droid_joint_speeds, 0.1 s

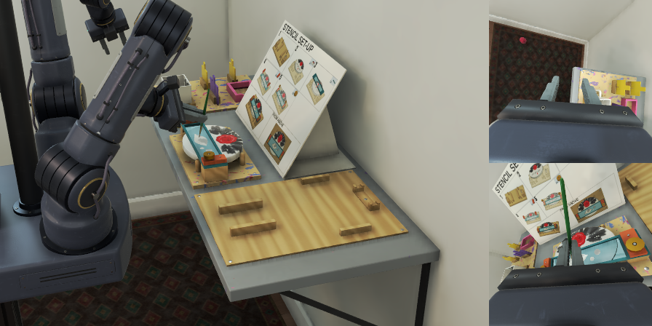R joints -32 45 35 126 63 -72 -17, 388 111 127, 85 24 -47, -2 -87 -49, 5. L joints 79 -10 19 112 -17 27 -136, 248 600 164, 23 49 -84, 96 0 27, 45. Torso joints 446. Base. Camera 42 -1453 838, 25 85 -47, 96 -29 -1

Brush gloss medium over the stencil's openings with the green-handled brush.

[-0.09, 0.18, 0.02, -0.15, 0.00, -0.10, -0.01, 1.00, 0.00, 0.00, 0.00, 0.01, 0.00, 0.00, 0.01, 0.59, 0.001, 0.000, 0.000, 0.00]
